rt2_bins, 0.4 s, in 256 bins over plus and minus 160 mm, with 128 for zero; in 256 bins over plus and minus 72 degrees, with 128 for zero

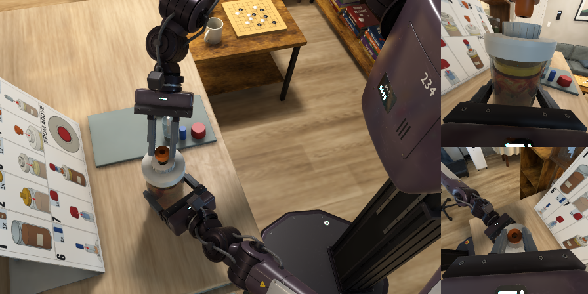R 537 -63 206, 12 69 -72, 99 -16 0, 31. L 538 -63 59, 54 -82 -20, -83 -55 0, 85. Base. Camera 513 390 884, -12 -55 -83, -99 12 6

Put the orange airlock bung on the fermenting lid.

0 128 128 124 128 128 128 254 128 128 128 128 128 128 79 128 128 128
